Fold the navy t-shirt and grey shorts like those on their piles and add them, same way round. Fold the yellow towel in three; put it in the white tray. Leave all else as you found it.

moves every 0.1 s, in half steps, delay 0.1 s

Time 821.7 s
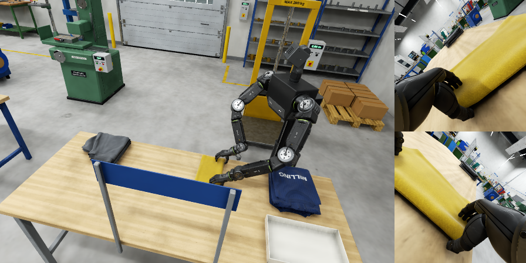C536 R564785552483599503403483517055t512505604i517573605m503573605r489573602l477574592e586692599 L551785498483599504597517481055t512494605i517427605m503427605r489426602l477425592e640702482

R496506504t501518499i500490500m500495500r500494500l500494500 L496506504t501487499i500507500m500504500l500505500
R492504503t502526496i500487499m500493499r500495500 L494504503t501477497i500511499m500506499r500505500l500503500
R492504503t502522496i500487499m500492499r500494500l500496500 L494504503t502475496i500512499m500507499r500504500l500503500
R494500503t501514496i500488498m500491499r500492500l500493500 L496502504t501481496i500513498m500510499r500507500l500507500
R496502504t500506499i500490499m500492500r500492500l500491500 L498500504t501488497i500512498m500510499r500508500l500509500
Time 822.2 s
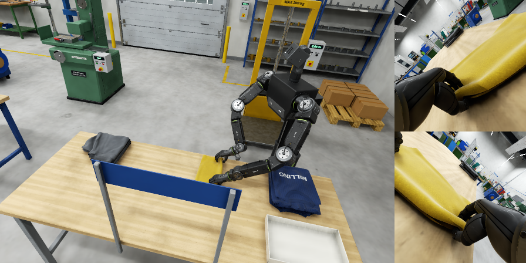C536 R563786553483598503403483517018t514531601i517560605m503564604r489563602l477565592e586693600 L550786498483598504597517481021t514471601i518438605m503435604r489436602l477433592e638702482

R498502504t499499501i500493499r500493500l500492500 L498502504i500510499m500508500r500508500l500508500
R496502504t499499501i500494499m500495500r500494500l500494500 L498502504i500508499m500507500r500507500l500507500
R496504504t499498501r500495500l500496500 L496502504t500499500r500506500l500505500
R496504504t500500501 L496504504t500498500i500506499m500505500l500504500
R496504504t501508498i500493499m500496500r500497500l500498500 L496504504t500494498i500507498m500505499r500504500l500503500
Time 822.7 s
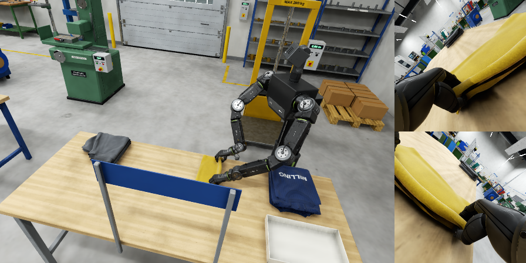C536 R562786553483598503403482516013t514530602i517554604m503557604r489555603l477556592e585692600 L549786499483598504596518480010t514467601i518446604m503443604r489445603l477444592e636701483

R496504504t501512496i500492499m500495500l500498500 L498504504t500491497i500507498m500505499l500503500
R494504503t501512495i500491498m500495499r500497499l500498500 L498504504t501489496i499508498m500505499r500503500
R494504503t501512495i500491497m500495499r500496499l500497500 L496502504m500505499
Rt501512495i499491497m500495499 Lt501489496i500508498m500505499r500503500l500501500
L498504504t501488496i500508498m500505499l500502500
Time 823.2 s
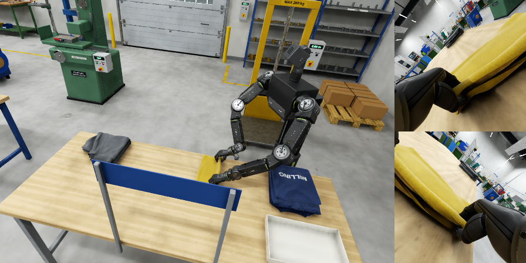C536 R561785553483598503403482516007t514533602i517552604m503553604r489551602l477552592e585692600 L548785499483598504596518480007t514467601i517449604m503446604r489449603l477447592e635700484

Rt501513495i500491497m500496499r500498500l500499500 Li500509498m500505499r500503500l500502500
Lt501487495m500505499l500502500
Rm501496499l500499500 Lt501486495i500510497m500506499r500503499l500502500
R498506502i499490498r500498500
Rm500495499l500499500 Lt501485494m500506498l500502500
Li499510497m501506498r500503500
Rt501515494i500490497m500495499r500497500l500498500 L502504502
R500504504 Li499511496
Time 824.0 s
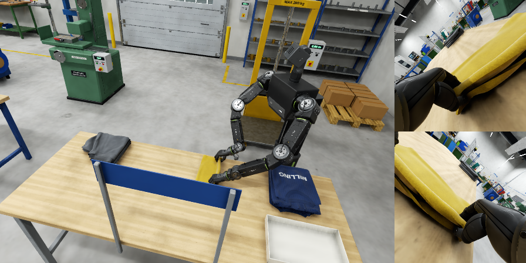C536 R560785553483598503403482516006t514532602i517550605m503552604r489549603l477550592e585692600 L547785499482598504596518481006t514467602i517450605m504448605r489451603l476452592e634700484

Rt501516494m501495499 Lt501484494m500507498
Ri500489497 Lr500503499l500501500
Ri500489496m500495498l500499500 Lt501484493
R500506502t501517493m500494498r501498499 Lt501483493i500511496
Ri499489496l500499500 Lr501503499
Rr500498500
Rr500498500 Li500512496
R500500502 L502500504m500507497
R500492504e495500512 L502492504l500501500
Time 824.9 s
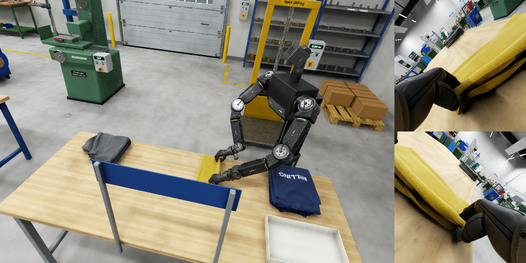C536 R560785553483598503403482516006t514532603i518550605m504551605r489547603l477547592e585692600 L547785499483598504596518480005t514467603i518450605m503448605r490452603l476453592e634700484

R498482504498500498500e488500523 L500482504r500503499
R496470504i499488496l500499500e483498533 L500470504r500503499
R496460504498500496500t501518493e479494536 L500458502498502498500m501507498
R496452504m500494498r500498500 L500450504
R496452504498500496500 L500450504m501507497r500502500
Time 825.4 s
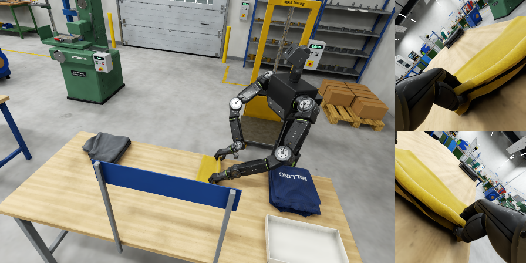C536 R559781553484599503403484517005t514532603i517550605m504550605r489546603l477547592e582691606 L547781499484599503597517480004t514467603i518450605m503449605r489453603l476454592e638700481

R495454506t501518492i500487495l500499500 L498454504500500498500t501482492i499512495r500503500
R496462504r500498499 L498460504l501501500
R498470504m500494498 L500470504
R498480502500500498500 L502480504
L502488504
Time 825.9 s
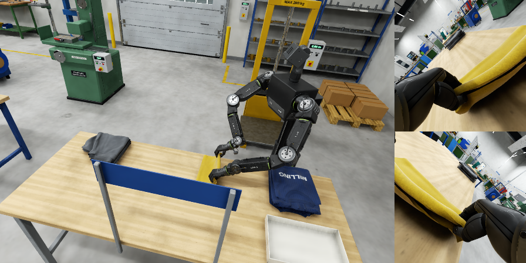C536 R558773554486599502402486517005t514533603i518550605m503550605r489545603l477546592e578687609 L546773499485599503597516480004t514467603i518450605m504450605r489455603l477455592e639698478

Rt501519492i499486495
hold
Rm501494498
Rm501493498r500498500l500499500
hold
R500492504m500493497e494488495 L498490504
R496484504t501520491i500486495e490478495 L494482503498500500500
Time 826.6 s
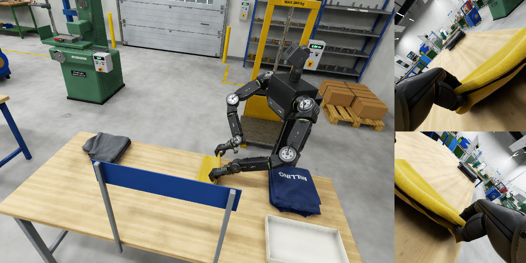C536 R558772554487599502402486517005t514532604i517550606m503549606r489544603l477545592e578687609 L546772499485599503597516480004t514467603i518450605m504450605r489455603l477455592e639698478

R490470505e482466496 L488468505
R486460505e480458500 L483458507498500498500
R481450506e476452504 L479448506
R479444508498502498500t501520491r501498499e475448508 L477442508
R477440508e475448512 L477438508
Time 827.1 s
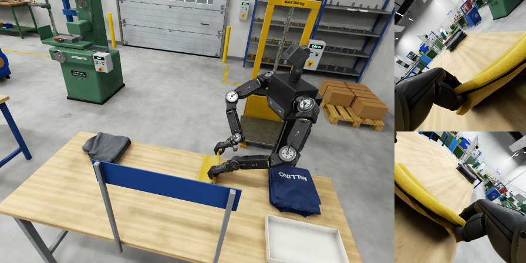C536 R556766554487599502402486517005t514532604i518550606m503549605r489544603l477545592e574679609 L543766500486599502597514480004t514467603i518450605m504450605r489455603l477455592e638695476

R475438508500500498500e477448516 L479438510500500498500
R473438510500496498500e478452520 L481438510500496498500
R471438512500494498500e478450524 L481438510500494498500
R471438512500492500500e480450526 L483438511500490500500
R469440513500490500500e481452528 L483438511500490500500
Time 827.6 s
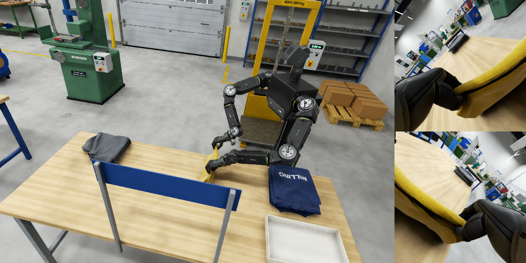C536 R550754556488599502402488515005t514532604i518550606m503549605r490544603l477545592e569669613 L539754501487599502597513482004t514467603i518450605m504450605r489455603l477455592e635691475

R469440513500488500500e483452531 L485440511500490500500
R469442515500488500500e485454533 L487440511500490500500
R467442513500488500500e487456531 L489440511500488502500
R467442513500488500500e489456531 L491442509500488502500
R465442509500488502500e491458531 L495442506500486502500
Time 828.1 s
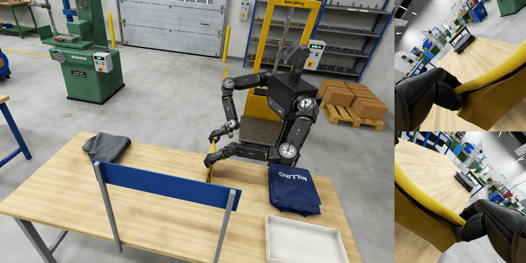C536 R544743558488599501401488508005t515532604i518550606m503549605r490543603l477545592e566660620 L535743503486599501598514489004t514467603i518450605m504450605r489455603l477455592e634689474

R467444505500486502500e492456523 L498444504500484502500
R466444499500482504500 L502446500500480502500
R468446493499478506500 L506446497498476504500
R467446487499476506500 L511446489497474506500
R465448483499476508500 L517448487499474506500
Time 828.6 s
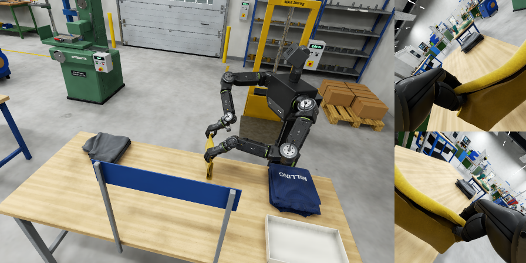C536 R537733558486599499401486497004t515532604i518550606m503549605r490543602l477545592e565651624 L535732502485599499599515501004t513467603i518450605m504450605r489455603l477455592e634688472

R466450479497476508500 L522448482499474506500
R466450475497476508500 L524450478499474506500
R466454471497478506500 L526454476499474506500
R468456471499478506500e501474492 L526460476500476504500e515486489
R474466474499482506500 L524466480500480504500
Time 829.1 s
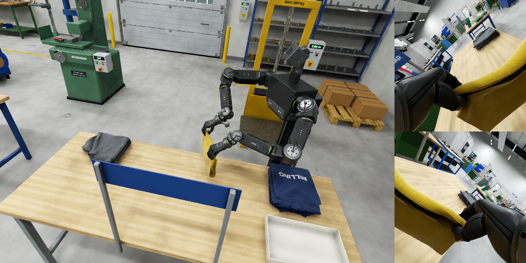C536 R530723553482598496404481481004t516532604i518550606m503548605r490543602l477545592e565646625 L539723498481598496596519518004t513467603i518450605m504449605r489454603l477455592e638687470

R482472480500486504500 L520472484498484502500
R491484487i499485494 L515484491
R494490495498496502500
L504496500500498500500
hold
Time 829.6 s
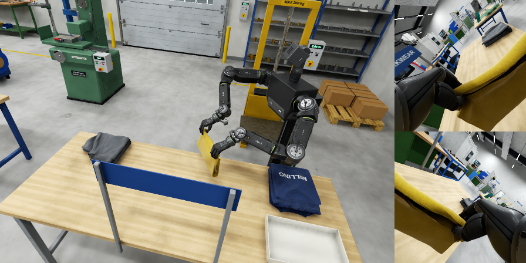C536 R526719549480598494406479474004t516533604i519550606m503548605r490543602l477545592e565644625 L542719495480598494594521526004t512467603i518450605m504449605r489454603l477455592e640686468

R502498502
hold
hold
hold
R504498502
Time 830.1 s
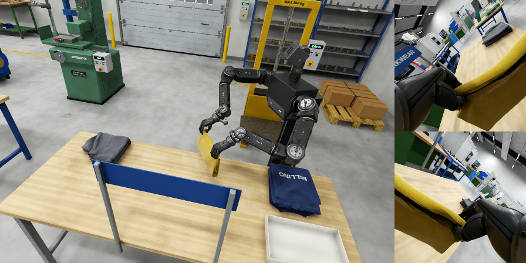C536 R526719549480598494406479474004t516533604i519550606m503548605r490543602l477545592e565644625 L542719495480598494594521526004t512467603i518450605m504449605r489454603l477455592e640686468

hold
hold
hold
hold
hold
hold
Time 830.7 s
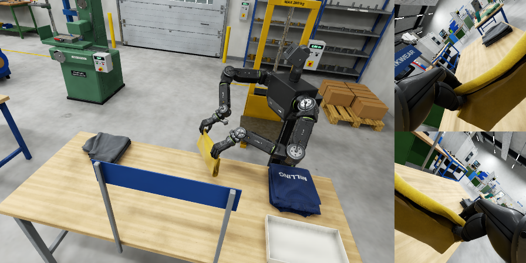C536 R527719549480598494406479474004t516533604i519550606m503548605r490543602l477545592e565644625 L542719495480598494594521526004t512467603i518450605m504449605r489454603l477455592e640686468

B500501505
B501501513
B502502523
B503503533
B504504542
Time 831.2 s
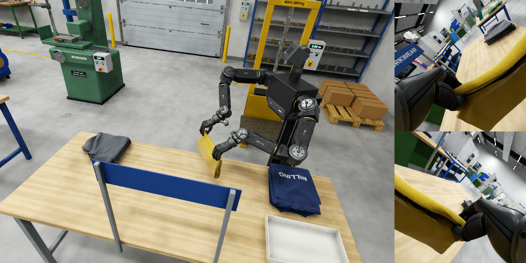C536 R528719542480598493407479470004t516533604i519550606m503548605r490543602l477545592e563644617 L545719489481598493593521531004t512467603i518450605m504449605r489454603l477455592e646686466

B505505550
B506505557
B506506564
B506507570
B507508575
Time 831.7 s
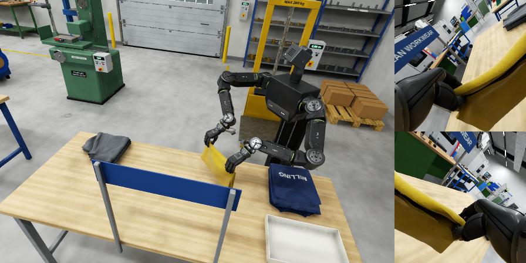C536 R537719511482598489415479452004t517533604i519550606m503548605r490542602l477545592e556644590 L565719462483598489585520548004t512467603i518451605m504449605r489454603l477455592e670686459

Rl500499500 B507508579
B507508583
B507508586
B508508587
B508508587
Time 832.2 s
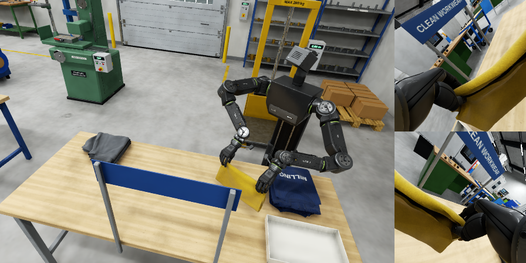C536 R562719469486598485432479429004t518533604i519550606m503548605r490542602l477544592e558644550 L603719431486598485567520571004t511467603i518451605m504449605r489454604l477455592e705686458

B508508585
B508508583
B507508581
B507508577
B507507572
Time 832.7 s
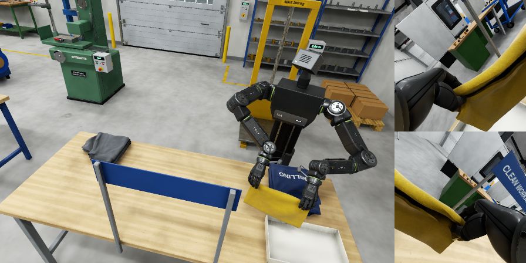C536 R599719436491598481456479413003t519533603i519550606m503547605r490542602l477544592e570644512 L649719411491598482543520588004t511467603i518451605m504449605r489454604l477455592e738686468

B506507565
B505506559
L498496504 B505505551
B504504544
B503503535
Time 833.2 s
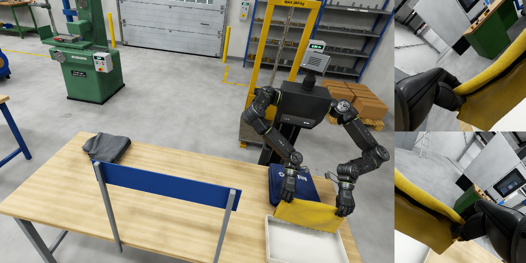C536 R631719420495598480476479405003t520533603i519550606m503547605r490542602l477544592e585644490 L685719406495598480524521595004t511467603i518451605m504449605r489454604l477455592e758686480

R498498504 B502502526
B502501516
hold
hold
hold
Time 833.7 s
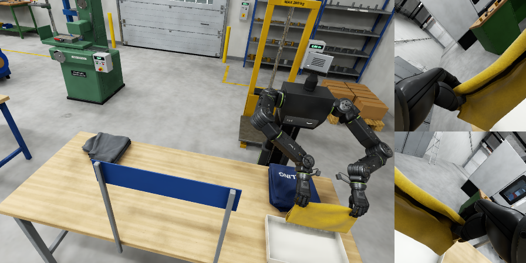C536 R641719417497598479482479404003t520533603i519550606m503546604r490542602l477544592e590644484 L696719407497598480517521596004t511467603i518451605m504449605r489453604l477455592e763686483

hold
hold
hold
hold
hold
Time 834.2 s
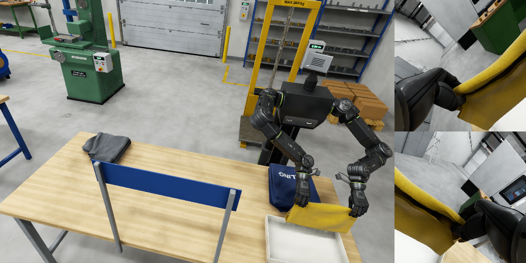C536 R641719417497598479482479404003t520533603i519550606m503546604r490542602l477544592e590644484 L696719407497598480517521596004t511467603i518451605m504449605r489453604l477455592e763686483

hold
hold
hold
hold
hold
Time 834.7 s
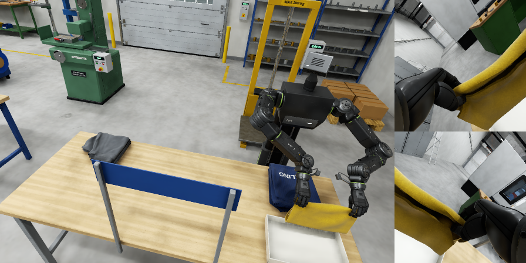C536 R641719417497598479482479404003t520533603i519550606m503546604r490542602l477544592e590644484 L696719407497598480517521596004t511467603i518451605m504449605r489453604l477455592e763686483

hold
R498498502 L498498502
R496500496 L496498496498500500500
R493500487498500500500 L493500487
R488502477496500502500 L488502473496500502500
R483504466494502501500 L483504462494500501500
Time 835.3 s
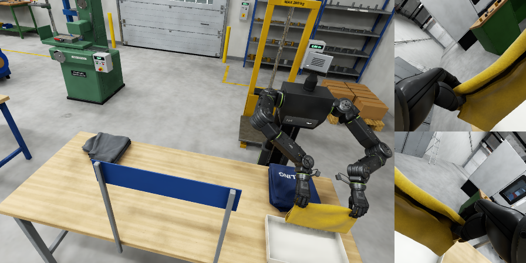C536 R640719415497598479482478404003t520533603i519550606m503546604r490542602l477544592e590645484 L695719405497598479518521596004t511467603i518451605m504449605r489453604l477455592e762686482

R480506456492502501500 L480506452492502501500
R478508450490502501500 L477506446490502501500t504483493
R476508448490502501500e517520493 L477508442490502501500
R477506446490502503500e521518492 L475506440490502503500
R475506446490502503500 L477508440490502503500m500508497
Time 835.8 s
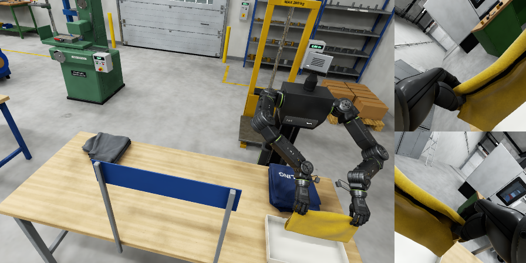C536 R636721405495596473481473406003t520533603i519550606m503546604r490542602l477544592e592648483 L691721393495596474518526595004t511467603i518451605m504449605r489453604l477455592e754687478

R477506446490500503500 L475506442490502503500
R476506450490500501500t496519492e514540495 L477506444490500503500
R478504454490502501500e512540499 L478504448490500501500
R481504462e512538499 L482504458490500501500
R484504473494502501500m501495498e512532499 L487502469
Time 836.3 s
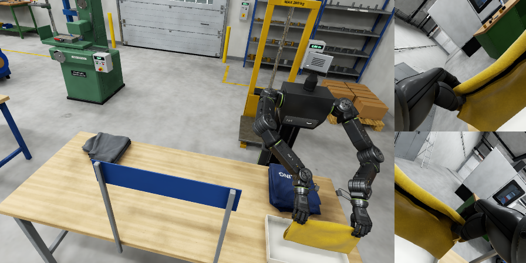C536 R632722394494595468481468407002t520534603i519551606m503547605r490542602l477544592e595654482 L687722382493595469519532593004t511467603i518451605m503449606r489453604l477455592e745687474

R491502483e510524499 L492500481
Re506516501
hold
L500498502498500500500
hold
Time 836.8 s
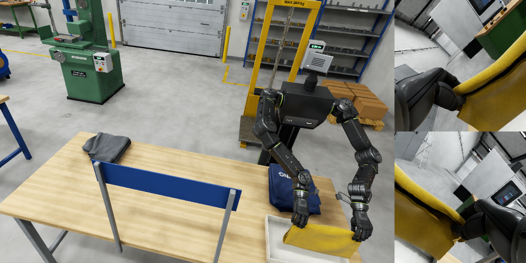C536 R631723392493594467481466408002t520534603i519551606m504547605r490542602l477544592e596657482 L686723379493594467519534592004t511466603i518451605m503449606r489453604l477455592e743687474

hold
hold
R500502504e502508500 L500504504e496502496
R500516504e502522500 L500516504e496514496
R500534504e504540500 L500534504e496532496
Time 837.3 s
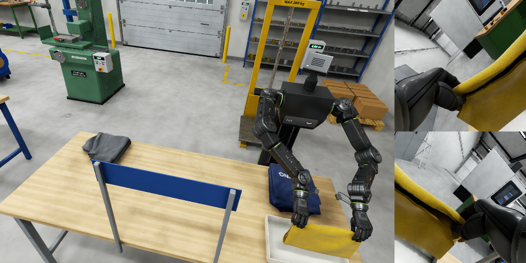C536 R631724392493594467481466408002t520534603i519551606m504547605r490542602l477544592e596658482 L686724379493594466519534592004t511466603i518451605m503449606r489453604l477455592e743687473

R500554504e506556499 L500552504e494550497
R500566502e506568499 L500566502e492560499
R500566502e506568499 L500566502e492562499
R498562504e504566500 L500562502e492560499
R498554504e502558500 L500554504e494556497
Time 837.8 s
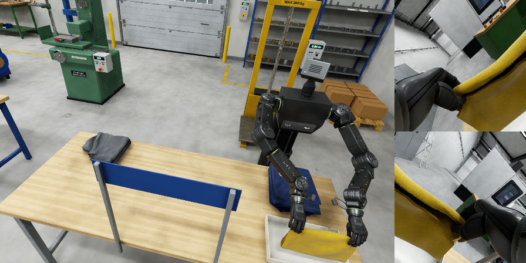C536 R631735392493594467481466408002t520534603i519551606m504547605r490542602l477544592e596669482 L686735379493594466519534592004t511466603i518451605m503449606r489453604l477455592e742698474

R498548504e502556500 L500548504e496554498
R500538504e500548498 L500538504e498550496
hold
hold
hold
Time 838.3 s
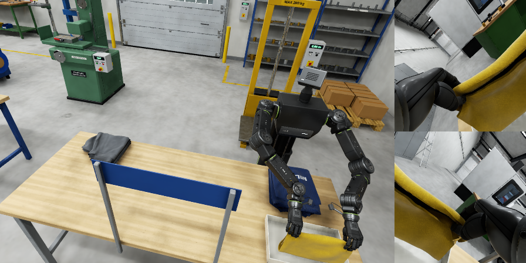C536 R631743392493594467481466408002t520534603i519551606m504547605r490542602l477544592e596677482 L686743379493594466519535592004t511466603i518451605m503449606r489453604l477455592e743707473

hold
hold
hold
hold
hold
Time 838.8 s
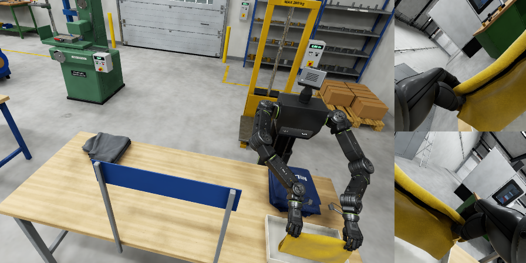C536 R631743392493594467481466408002t520534603i519551606m504547605r490542602l477544592e596677482 L686743379493594466519535592004t511466603i518451605m503449606r489453604l477455592e743707473

hold
hold
hold
hold
hold
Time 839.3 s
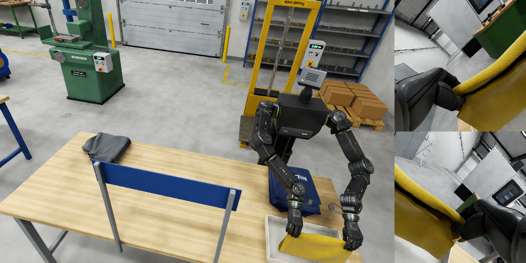C536 R631743392493594467481466408002t520534603i519551606m504547605r490542602l477544592e596677482 L686743379493594466519535592004t511466603i518451605m503449606r489453604l477455592e743707473

hold
hold
R500504502 L500504504
R502510504498500500500 L502510504
R504520504 L504520504
R504526504496498500500 L506526505
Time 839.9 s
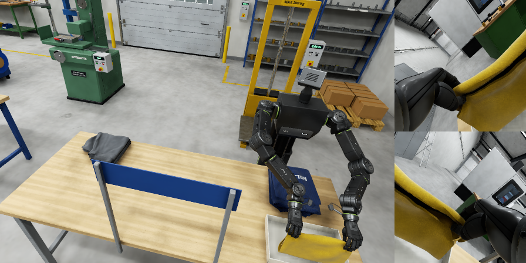C536 R631744392493594466480466408002t520534603i519551606m504547605r490542602l477544592e596678482 L686744379493594466519534592004t511466603i518451605m503449606r489453604l477455592e743707474

R506530505 L505530507498500502500
R505532507496498502500 L505532508
R505534512 L505532512
R506532519 L506532521498500500500
R506530527 L506530527
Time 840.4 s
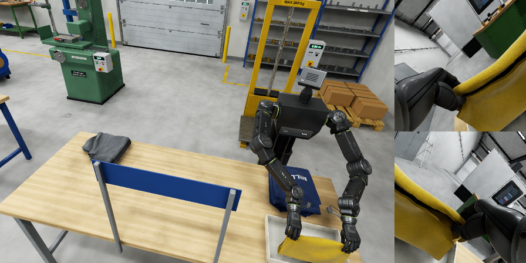C536 R633751393493593465482464409002t520534603i519551606m504547605r490542602l477544592e597683483 L687751381492594465519535592004t511466603i518451605m503449606r489453604l477455592e743710476

R505528533 L505528533
R505528537 L505526535
R503528534e489528509 L505528535
R503528532 L505528533
R505528533 L505528533
